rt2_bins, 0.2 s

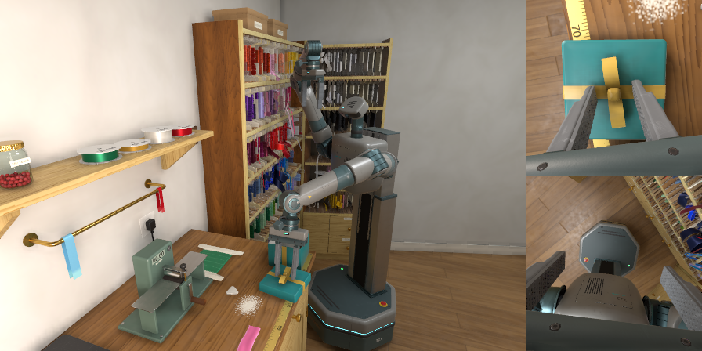R 352 3 563, 0 0 -100, 0 -100 0, 128. L 765 515 49, 15 14 -98, 69 -72 0, 48. Camera 1212 1344 727, -38 -87 -32, -91 41 -2

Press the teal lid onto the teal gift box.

0 128 128 128 128 128 128 0 128 128 128 128 128 128 160
